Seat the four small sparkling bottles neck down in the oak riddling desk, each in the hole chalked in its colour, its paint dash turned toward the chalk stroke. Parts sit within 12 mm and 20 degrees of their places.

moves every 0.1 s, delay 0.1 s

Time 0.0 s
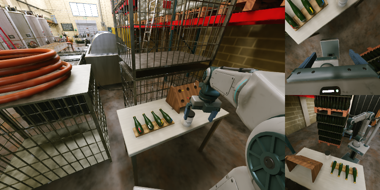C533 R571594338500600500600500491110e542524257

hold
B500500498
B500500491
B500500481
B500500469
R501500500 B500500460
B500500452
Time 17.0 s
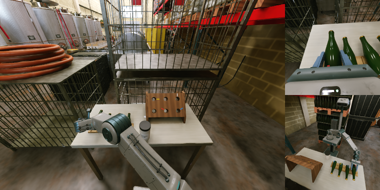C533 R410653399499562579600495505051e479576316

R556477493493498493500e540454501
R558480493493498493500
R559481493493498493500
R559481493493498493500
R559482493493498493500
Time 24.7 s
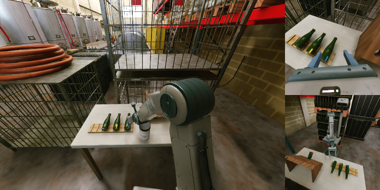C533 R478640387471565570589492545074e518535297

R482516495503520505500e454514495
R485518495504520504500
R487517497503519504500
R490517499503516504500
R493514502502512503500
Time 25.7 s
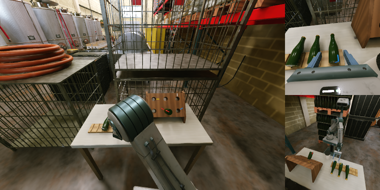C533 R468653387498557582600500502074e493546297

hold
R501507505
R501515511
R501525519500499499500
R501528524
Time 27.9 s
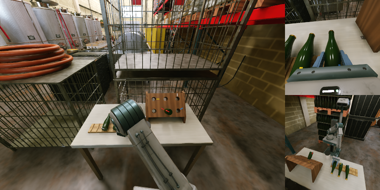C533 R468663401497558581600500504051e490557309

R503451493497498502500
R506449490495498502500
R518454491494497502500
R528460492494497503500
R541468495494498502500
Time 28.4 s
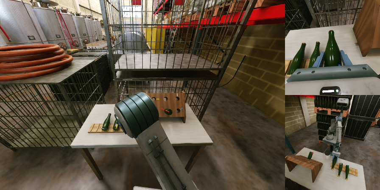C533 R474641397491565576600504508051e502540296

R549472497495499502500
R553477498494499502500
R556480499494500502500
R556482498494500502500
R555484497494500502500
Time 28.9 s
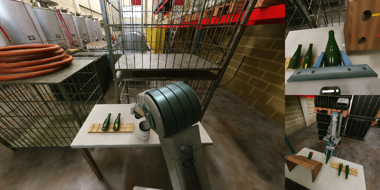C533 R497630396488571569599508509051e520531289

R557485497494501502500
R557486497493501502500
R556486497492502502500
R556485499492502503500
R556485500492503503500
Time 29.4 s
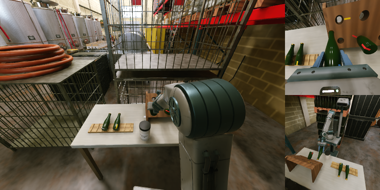C533 R525623394486579560599513506051e530528286

R557485502492503503500
R557486502491503503500
R557489501490504503500
R558495499489505504500
R557503496489505504500e507512531
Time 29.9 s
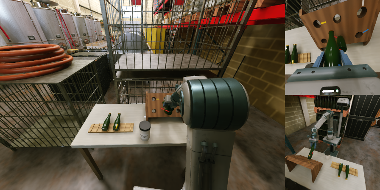C533 R557617394484587546598520496051e535530294

R556513494488505505500
R552520492488506505500
R544524493489505504500
R533524496492504503500
R520520500495503502500
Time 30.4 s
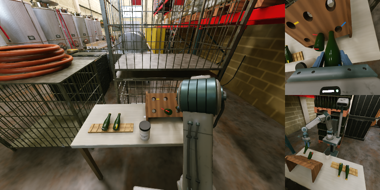C533 R580626391480593530595525484051e541539310

R509514504497502501500
R503506503
hold
hold
hold
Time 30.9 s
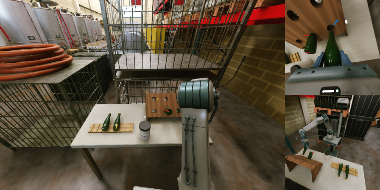C533 R583630392480594528595526482051e542542314

hold
R499504506
R500509511500501501500
R500513516
R500513517
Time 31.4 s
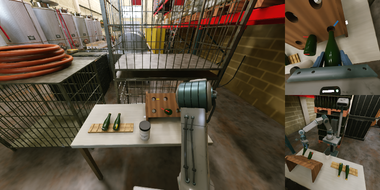C533 R583633396479594528595526481051e543544318

R499514518501500500500e499514517
R499516520
R499518523
R500519524
R500517521
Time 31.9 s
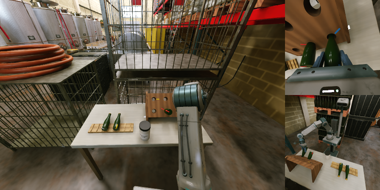C533 R583643408479594528595527481051e544553328

R499514517
R499510513
R499507509
R500503505
hold
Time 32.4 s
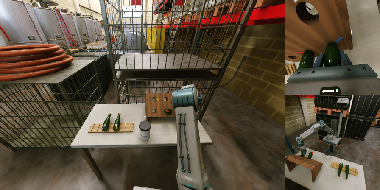C533 R582647413479594528595526481051e545558333

hold
R499500501500500500523
hold
R500500499
R501498497
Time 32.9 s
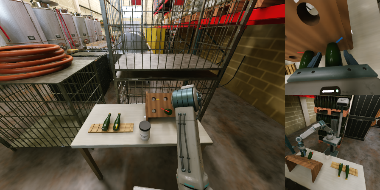C533 R582647413479594528595526481074e545559332

R501492493
R501485489501501500500
R499480477502502499500
R496479466503503498500
R487482457503504498500e482464460
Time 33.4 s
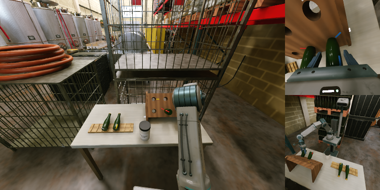C533 R582640404481593531594526479074e543549324

R478486454504505498500e480464454
R467492459504505498500
R459497468504505497500
R451501480504505497500
R445503490504504497500
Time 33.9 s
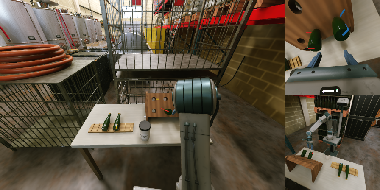C533 R562637386489591540593524472074e534534302

R442504498503503498500
R442504504503502498500
R442503508504502497500
R442501509504501497500e470503492
R442498510504501497500e466505492
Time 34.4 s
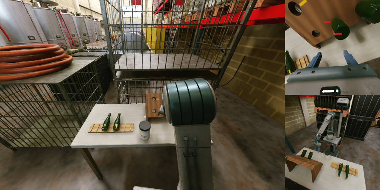C533 R536638388494589545593521471074e522533294

R442495510505500497500e464506491
R442492509506500497500
R442490507506499496500
R441489505507498495500
R441491503508497494500
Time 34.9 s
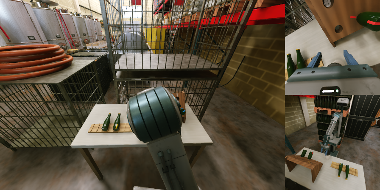C533 R507635392499584554595518473074e503537287

R441497500509496494500
R442505498509495494500
R443512495509495495500
R445516492509494494500
R446519490510493494500
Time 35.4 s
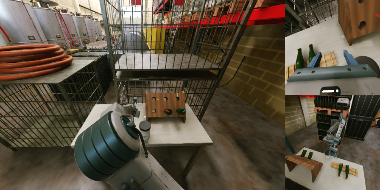C533 R478638391503575566598511483074e481548277

R447521489510492494500
R448523488511492494500
R450523488511491494500
R455522490510492495500
R463519494508493496500
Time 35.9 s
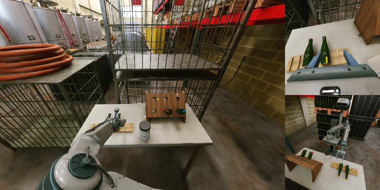C533 R453648385500562579600503498074e463567265

R475516498505496497500
R486512501503497499500
R495507502
hold
hold
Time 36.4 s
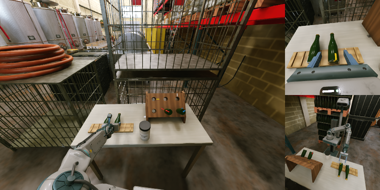C533 R445654385498558582600500503074e457575262

hold
hold
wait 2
R500504504
R500509509
R500516516
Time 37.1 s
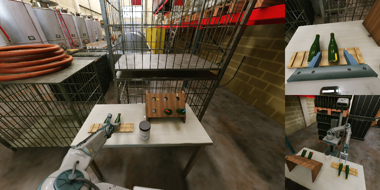C533 R445655387498558582600500503074e457576265

R500521521
R500524523
R500524522
R501520519
R501516515500500500500
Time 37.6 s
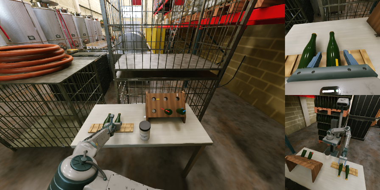C533 R445666397498558582600500503074e455583277

R500512511
R499509508
hold
hold
hold
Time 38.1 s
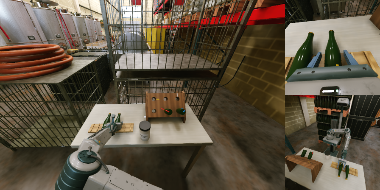C533 R445670401498558582600500502074e455587281

R500500500500500500462
hold
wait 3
R501500500
hold
hold
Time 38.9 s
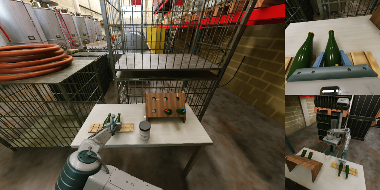C533 R445670401498558582600500502051e455587281

R501492501
R502483501
R505470500499501502500
R511463499498502504500
R521459500496503508500
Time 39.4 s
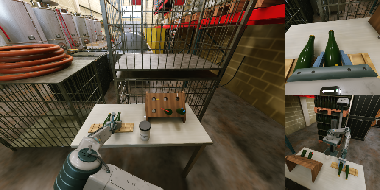C533 R446662401498559581600501502051e459578280

R531461500493504511500
R539465501492505514500
R542469500491506516500
R543471500491506516500
R542470500490506516500
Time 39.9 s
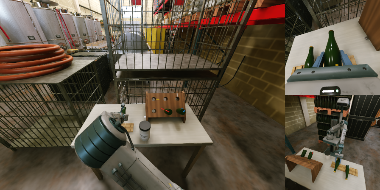C533 R465644401489568573596525491051e486549291

R541470499490506516500
R541470499490506516500
R542471499491506516500
R542472500491506517500
R542473500491506517500e555486498
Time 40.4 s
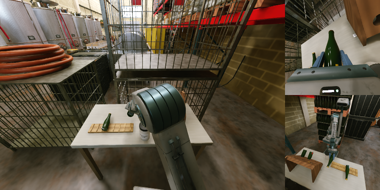C533 R484631400478574564586546477051e520534296

R543473501490506516500
R542473501490505516500
R543474503491506516500
R543475504491506516500
R543476505491506516500
